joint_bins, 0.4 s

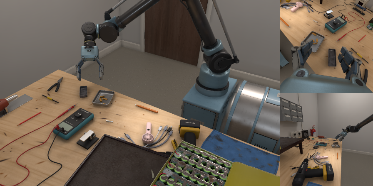R joints -35 30 125 50 91 89, 720 568 91, -46 62 -63, 80 60 0, 95. Camera -16 1262 694, 44 -69 -58, -84 -54 0

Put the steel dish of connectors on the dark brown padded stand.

99 97 128 81 89 181 233
